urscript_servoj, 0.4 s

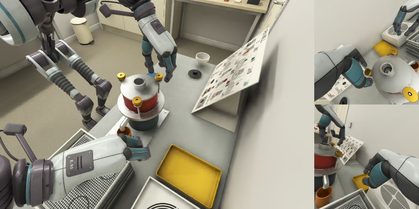R joints -39 115 70 83 153 -41 -51, 857 -357 180, 15 46 -87, 69 58 43, 15, tips 21 40 153, 30 76 154, 6 75 154. L joints 144 23 -97 100 72 -74 71, 786 -94 223, 1 0 -100, -99 17 -1, 30, tips 21 -23 153, 22 -93 155, 9 -54 93. Torso joints 286. Base. Camera 978 -442 540, -31 55 -77, 86 50 1
servoj([-0.6837, 2.0086, 1.2170, 1.4446, 2.6663, -0.7102, -0.8982]) # right
rq_move(223) # right
set_thumb([0.021, 0.040, 0.153]) # right
set_index([0.030, 0.076, 0.154]) # right
set_middle([0.006, 0.075, 0.154]) # right
servoj([2.5187, 0.4018, -1.6893, 1.7431, 1.2498, -1.2861, 1.2471]) # left
rq_move(190) # left
set_thumb([0.021, -0.023, 0.153]) # left
set_index([0.022, -0.093, 0.155]) # left
set_middle([0.009, -0.054, 0.093]) # left
set_torso([0.286])
set_base([0.000, 0.000, 0.0000])

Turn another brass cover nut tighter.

servoj([-0.6830, 2.0077, 1.2167, 1.4465, 2.6654, -0.7094, -0.8974]) # right
set_thumb([0.022, 0.040, 0.153]) # right
set_middle([0.006, 0.076, 0.154]) # right
servoj([2.5309, 0.4158, -1.6937, 1.7901, 1.2499, -1.2948, 1.2793]) # left
rq_move(191) # left
set_middle([0.009, -0.054, 0.092]) # left
